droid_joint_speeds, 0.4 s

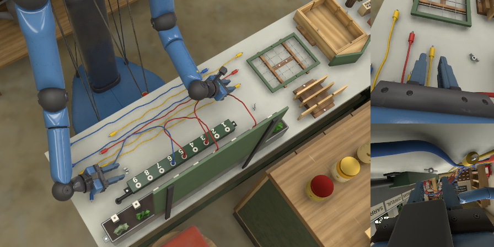R joints 27 30 42 57 -100 64, 547 -244 41, 8 89 -46, -100 9 0, 38. L joints -9 9 85 -50 -99 -87, 485 319 57, 0 77 -64, 100 0 0, 26. Torso joints 729. Base. Camera 997 -348 1620, -28 25 -93, 56 83 6

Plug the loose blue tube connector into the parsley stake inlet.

[-0.09, 0.02, -0.23, 0.04, 0.19, -0.13, 0.60, 0.00, 0.00, 0.00, 0.00, 0.00, 0.00, 0.73, 0.000, 0.000, 0.000, 0.000]
